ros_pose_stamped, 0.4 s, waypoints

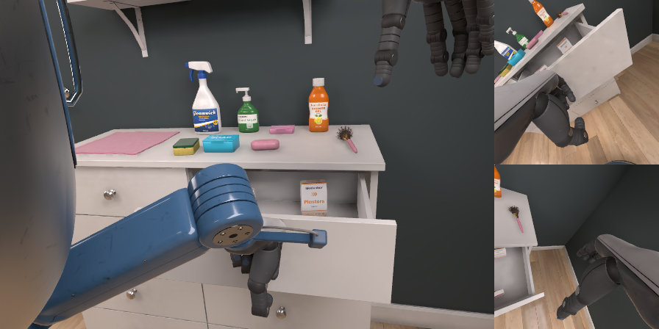R 674 35 410, 0 0 -100, 100 0 0, 136, tips 21 -15 175, 30 148 177, 6 149 178, -18 150 173, -40 147 146. L 433 127 40, 3 5 -100, -70 -71 -6, 28, tips 23 -32 155, 23 -101 156, 9 -62 105, -14 -57 94, -30 -56 84. Camera 168 -298 454, 46 83 -32, 86 -51 -7
right_pose: {position: {x: 0.6737, y: 0.0346, z: 0.4096}, orientation: {x: -0.707, y: -0.707, z: 0.001, w: 0.000}}
right_gripper: {position: 0.1363}
right_thumb: {thumb_x: 0.0212, thumb_y: -0.0155, thumb_z: 0.1753}
right_index: {index_x: 0.0299, index_y: 0.1484, index_z: 0.1770}
right_middle: {middle_x: 0.0056, middle_y: 0.1491, middle_z: 0.1780}
right_ring: {ring_x: -0.0178, ring_y: 0.1497, ring_z: 0.1727}
right_little: {little_x: -0.0399, little_y: 0.1470, little_z: 0.1459}
left_pose: {position: {x: 0.4326, y: 0.1273, z: 0.0404}, orientation: {x: -0.925, y: 0.380, z: -0.006, w: 0.028}}
left_gripper: {position: 0.0279}
left_thumb: {thumb_x: 0.0232, thumb_y: -0.0321, thumb_z: 0.1547}
left_index: {index_x: 0.0234, index_y: -0.1010, index_z: 0.1561}
left_middle: {middle_x: 0.0088, middle_y: -0.0618, middle_z: 0.1054}
left_ring: {ring_x: -0.0139, ring_y: -0.0571, ring_z: 0.0936}
left_little: {little_x: -0.0301, little_y: -0.0559, little_z: 0.0841}

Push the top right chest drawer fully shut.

right_pose: {position: {x: 0.6736, y: 0.0341, z: 0.4098}, orientation: {x: -0.707, y: -0.707, z: 0.001, w: 0.000}}
left_pose: {position: {x: 0.4723, y: 0.1671, z: 0.0395}, orientation: {x: -0.925, y: 0.380, z: -0.010, w: 0.026}}
left_gripper: {position: 0.0278}
left_thumb: {thumb_x: 0.0229, thumb_y: -0.0318, thumb_z: 0.1547}
left_index: {index_x: 0.0234, index_y: -0.1016, index_z: 0.1558}
left_middle: {middle_x: 0.0088, middle_y: -0.0618, middle_z: 0.1055}
left_little: {little_x: -0.0301, little_y: -0.0559, little_z: 0.0839}
